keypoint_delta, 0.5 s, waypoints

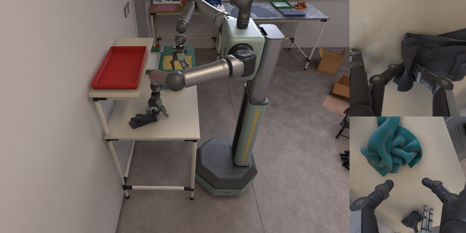R 3 863 1476, -9 100 0, 85 8 -52, 52, tips 0 -36 145, 23 102 130, 0 34 147, -23 101 131. L -164 1017 1153, -14 99 0, -95 -14 -27, 3, tips 0 13 143, 23 -89 140, 0 -8 146, -23 -86 141. Base. Camera 1039, -2 67 74, 100 2 0

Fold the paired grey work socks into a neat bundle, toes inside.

R500500500496499502504500497t500500500i500500500m500501500r500503497 L564481533503500502495499499t500478489i500500500m500534478r500506503 B500500500
